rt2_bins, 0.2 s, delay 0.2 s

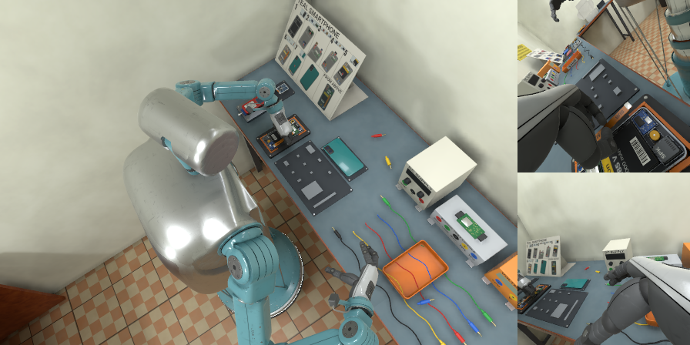R 268 -325 226, 0 82 -57, 100 0 0, 96, tips 15 -12 123, 21 106 124, 4 106 125. L 392 203 29, 0 -4 -100, 1 100 -4, 1, tips 18 -35 106, 18 -56 108, 7 -44 68. Base. Camera 98 -472 1224, 10 46 -88, 84 -52 -17

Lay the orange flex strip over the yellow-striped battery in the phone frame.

0 128 128 128 128 128 128 0 128 128 128 128 128 128 128 128 128 128 129 128 128 128 128 255 128 128 128 128 128 128 128 128 128 128 128 128
